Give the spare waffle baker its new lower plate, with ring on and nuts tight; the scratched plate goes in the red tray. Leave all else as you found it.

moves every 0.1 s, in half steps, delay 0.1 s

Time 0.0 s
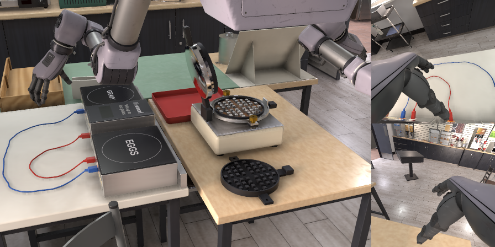C526 R625606579499588547598491518096t515488623i526605624m505606625r484606622l460602603e622588476 L396623559502595531576478561096t515512623i526395624m505394625r484394622l460398603e459580490

hold
Lm500502500
Lm500519499r501511501l500502501
Lm500544485r504542494l505524507
Lm500556462r505563467l511553495
Li500501500m500543456r504552447l512561467
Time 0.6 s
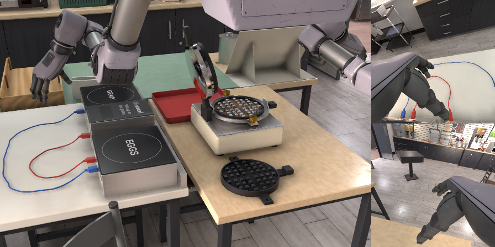C526 R625606579499588547598491518096t515488623i526605624m505606625r484606622l460602603e622588476 L396623559502595531576478561087t515512623i526395624m505426618r486421621l463411608e459580490

Lm500519467r501525456l508540453
Lr500505478l502512464
Li500499500m500501493r500501493l499499484
Lm500500496r500500495l500499494
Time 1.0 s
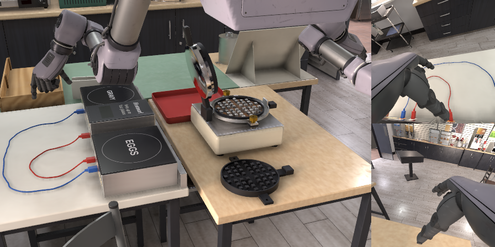C526 R625606579499588547598491518096t515488623i526605624m505606625r484606622l460602603e622588476 L396623559502595531576478561072t515512623i526395624m505456577r489461570l473462563e459580490

Rm500498500 Lr500499496
Rm500481499r501490501l500498501
Rm500456485r504458494l505476507
Rm500444462r505436467l511447495
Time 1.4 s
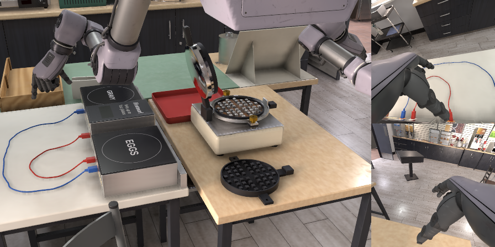C526 R625606579499588547598491518096t515488623i526605624m505595625r484600622l461601604e622588476 L396623559502595531576478561072t515512623i526395625m505456575r489460566l473462560e459580490

Ri500499500m500457456r504447447l512439467
Rm500481467r501476456l508460453
Rm500495486r500496477l502488464
Ri500501500m500499493r500499493l499501484
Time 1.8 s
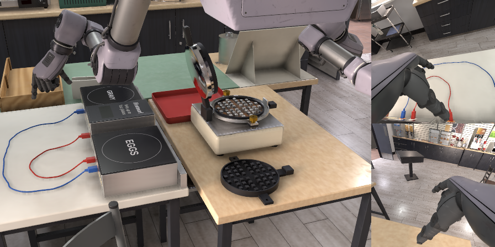C526 R625606579499588547598491518071t515488623i526604625m505544580r489540573l473536570e622588476 L396623559502595531576478561072t515512623i526395625m505456575r489460566l473462560e459580490

Rm500500496r500500495l500501494
B500499501
B499495505
Rm500500499r500500499 B499490510
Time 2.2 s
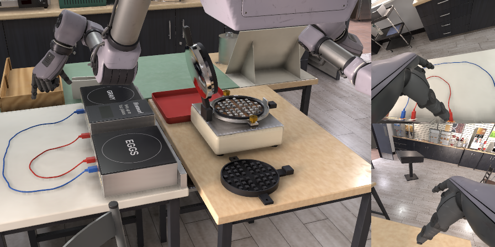C526 R624606579499588547598491519072t515488623i526605624m505544575r489540567l473538560e622588476 L396623558502595531576478561072t515512623i526395625m505456575r489460566l473462560e459580490

B499484514
B498479519
B497473524
B497468529
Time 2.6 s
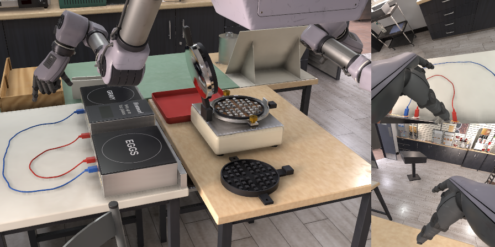C526 R626606585497588547597491523072t515488623i526605625m505544574r489540566l473538560e627588480 L398623553501595531573478565072t515512623i526395625m505456575r489460566l473462560e463580488

B497464533
B497459539
B497456542
B496451546
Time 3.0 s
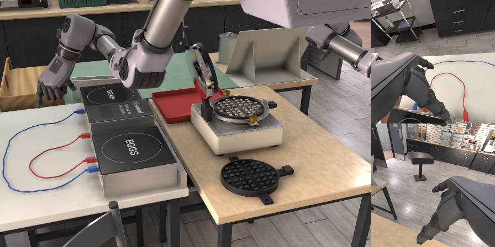C526 R628606596493588546594491533072t515488623i526605625m505544574r489540566l473538560e639588492 L405623542498595531566478572072t515512623i526395625m505456575r489460566l473462560e475580484

B496447549
B496443553
B496438557
B496436559
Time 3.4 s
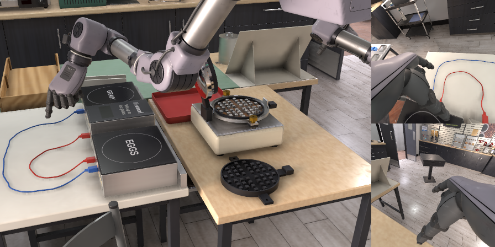C526 R629606613486588545588491546072t515488623i526605625m505544574r489540566l473538560e654588510 L416623527493595531555478581072t515512623i526395625m505456575r489460566l473462560e493580480

B496432563
B496430565
B496428567
B497427568
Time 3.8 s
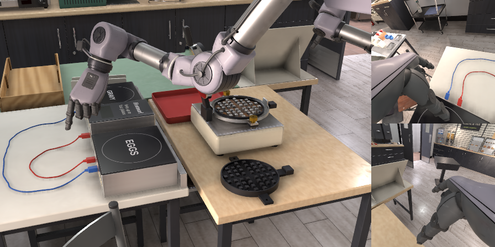C526 R627606634478588542578491561072t515488623i526605625m505544574r489540566l473538560e670588537 L433623510488595529539478589072t515512623i526395625m505456575r489460566l473462560e517580478

B497425569
B496423570
B496422572
B496421573
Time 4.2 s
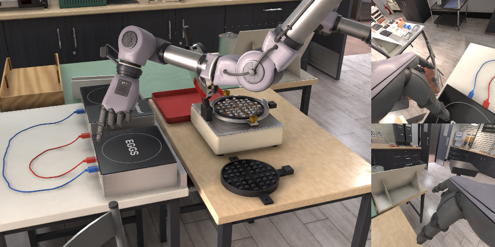C526 R619606659469588536562491577072t515488623i526605625m505544574r489540566l473538560e683588579 L458623495481595525518478596072t515512623i526395625m505456575r489460566l473462560e550580484

B496422572
B496422573
B496424571
B497423572
